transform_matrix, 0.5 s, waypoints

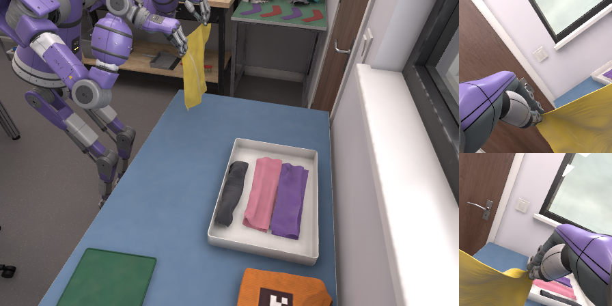R 547 -109 333, 42 17 -89, 91 -11 41, 0, tips 12 41 125, 22 50 126, 4 51 127, -13 47 122. L 553 126 338, 42 -2 -91, -91 3 -42, 0, tips 15 -46 123, 23 -52 126, 5 -44 123, -13 -47 122. Base. Camera 890 -1004 762, -13 71 -69, 98 21 3
right matrix: 0.029 0.906 0.423 0.547 0.979 -0.112 0.173 -0.109 0.204 0.408 -0.890 0.333; gripper: 0.000; thumb: 0.012 0.041 0.125; index: 0.022 0.050 0.126; middle: 0.004 0.051 0.127; ring: -0.013 0.047 0.122
left matrix: -0.037 -0.907 0.419 0.553 -0.999 0.034 -0.016 0.126 0.001 -0.419 -0.908 0.338; gripper: 0.000; thumb: 0.015 -0.046 0.123; index: 0.023 -0.052 0.126; middle: 0.005 -0.044 0.123; ring: -0.013 -0.047 0.122
base: 0.000 0.000 0.000

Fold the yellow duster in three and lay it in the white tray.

right matrix: 0.029 0.904 0.425 0.549 0.978 -0.114 0.176 -0.109 0.208 0.411 -0.888 0.342; thumb: 0.020 0.083 0.101; index: 0.019 0.027 0.113; middle: 0.005 0.035 0.118
left matrix: -0.023 -0.904 0.426 0.554 -1.000 0.020 -0.011 0.127 0.001 -0.426 -0.905 0.347; thumb: 0.020 -0.081 0.103; index: 0.018 -0.028 0.114; middle: 0.005 -0.035 0.118; ring: -0.013 -0.048 0.122
